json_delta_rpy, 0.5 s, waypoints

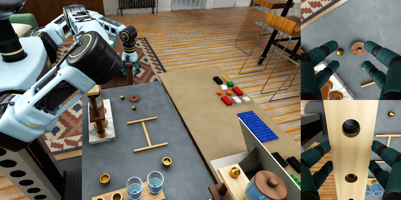R 251 87 306, 0 0 -100, 100 2 0, 54, tips 19 -35 130, 19 36 131, -19 36 131, -19 -35 131. L 452 283 151, 0 0 -100, 89 -46 0, 38, tips 18 27 131, 19 -27 131, -19 -27 131, -19 28 131. Base. Camera 324 -601 731, 20 72 -67, 97 -25 2

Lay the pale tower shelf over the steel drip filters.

{"right": {"position": {"x": -0.2, "y": 0.2, "z": -12.2}, "grip": 0.35, "thumb": {"thumb_x": 0.0, "thumb_y": 11.5, "thumb_z": -1.9}, "index": {"index_x": 0.0, "index_y": -18.0, "index_z": -3.0}, "middle": {"middle_x": 0.0, "middle_y": -17.9, "middle_z": -3.0}, "ring": {"ring_x": 0.0, "ring_y": 16.5, "ring_z": -3.0}}, "left": {"position": {"x": 0.0, "y": -0.1, "z": 0.1}, "grip": 0.35, "thumb": {"thumb_x": 0.0, "thumb_y": 0.2, "thumb_z": 0.0}, "index": {"index_x": 0.0, "index_y": -0.3, "index_z": 0.1}, "middle": {"middle_x": 0.0, "middle_y": -0.3, "middle_z": 0.1}, "ring": {"ring_x": 0.0, "ring_y": 0.3, "ring_z": 0.1}}, "base": {"forward": -0.1, "left": 0.0, "turn_left": 0.0}}
